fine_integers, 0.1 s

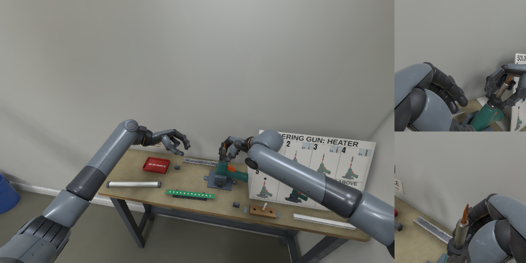R 646 -2 168, -11 45 -88, 97 25 0, 25, tips 17 26 124, 25 68 124, 6 67 124, -13 42 58. L 618 160 209, -23 -81 -54, -96 28 -1, 27, tips 17 -25 123, 25 -68 125, 6 -68 124, -13 -41 67. Base. Camera 135 16 708, 76 14 -63, 18 -98 0
64637,-250,16809,-16668,-21625,-4162,2457,1673,2633,12354,2542,6783,12439,560,6697,12413,-1340,4152,5810,61752,15990,20918,13419,-17970,7411,2705,1688,-2485,12316,2546,-6830,12453,560,-6849,12420,-1314,-4063,6671,0,0,0

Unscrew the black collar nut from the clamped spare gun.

64547,-165,16790,-18436,-20385,-4594,2679,1673,2533,12354,2542,6983,12439,560,6897,12413,-1341,4142,5851,61729,15983,20940,13416,-17974,7411,2723,1701,-2542,12339,2539,-6852,12457,560,-6869,12427,-1315,-4064,6733,-1,0,4
